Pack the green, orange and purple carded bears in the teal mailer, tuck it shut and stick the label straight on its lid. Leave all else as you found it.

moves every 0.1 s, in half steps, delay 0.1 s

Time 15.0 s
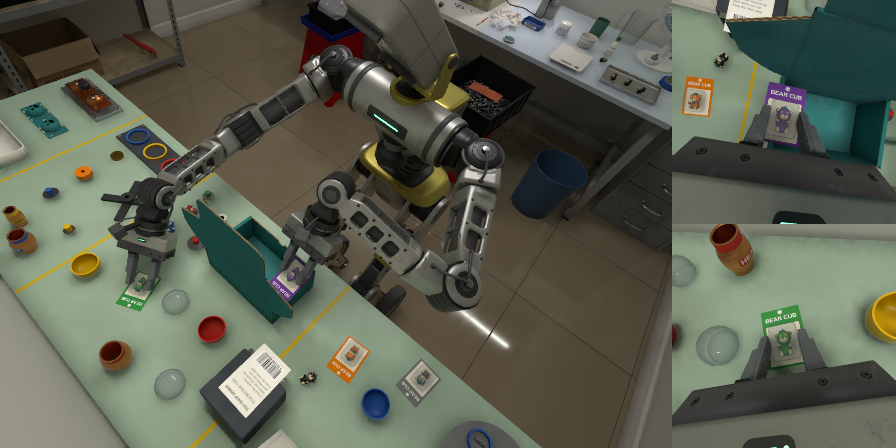C554 R414705345482574436404500527038e460668443 L498677344469587463425501566037e574651329

R499432502 L476572516503500499500
R501422503 L492580505
R501430503 L498570499
R501446503 L498554499
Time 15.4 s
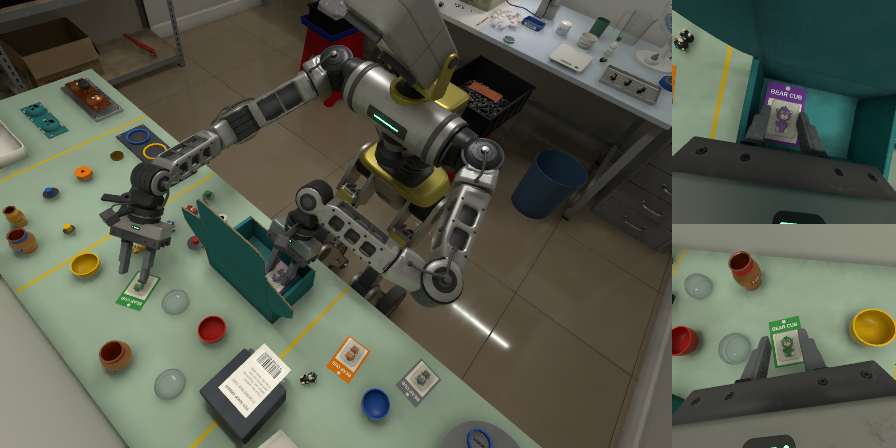C554 R414692345482574436404500527038e457664444 L492692348470589465425501566037e570657332

R502470501 L500542500
R500490500 L501532498500500500510
L501518498
hold
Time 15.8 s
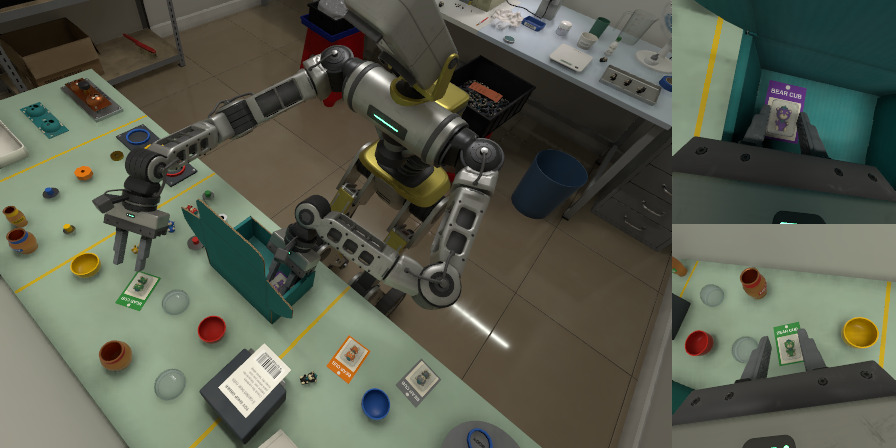C554 R414685346482574436404500527038e456661444 L491702348470589465425500566048e571662333

hold
hold
hold
R501520498500500500524e507514497 L501472503
R501542498 L500442504
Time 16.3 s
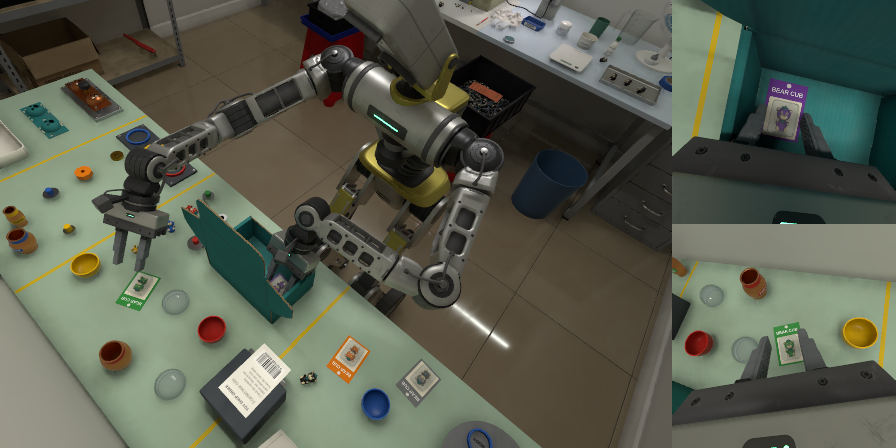C554 R414685346482574435404500527040e456661444 L492702348470589465425500566047e571662333

R499558497 L499420506
R500560496 L501410505
R502558497 L521416496496498502500
R499548497 L544434480495498504500e536446475
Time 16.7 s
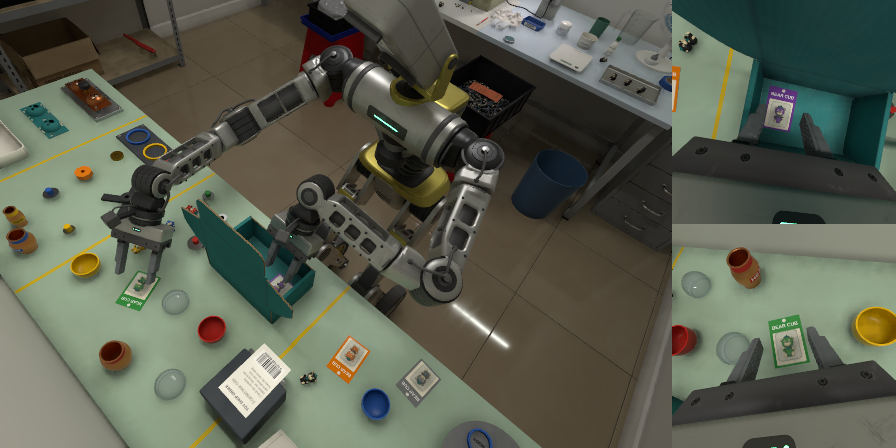C554 R414698345482574436404500527062e458665443 L492684349469588465425500566047e569655332

R501540498 L566462463492498505500e570458467
R501530498500500500472 L581486453491496507514e591484472
R501518498 L588498450491494507500
R500504500 L587498447490494508500
